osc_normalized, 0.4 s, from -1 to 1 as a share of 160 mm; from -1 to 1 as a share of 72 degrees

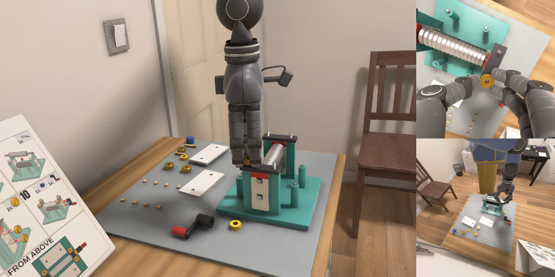R 748 22 147, 0 0 -100, 7 100 0, 15, tips 0 -20 177, 15 18 178, -15 17 177. Camera 778 612 429, 7 -92 -38, -100 -4 -8

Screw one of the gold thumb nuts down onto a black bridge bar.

[-0.003, 0.002, 0.000, -0.005, 0.002, -0.574, 1.00, 0.000, 0.000, 0.000, 0.000, 0.000, 0.000, 0.000, 0.000, 0.000]
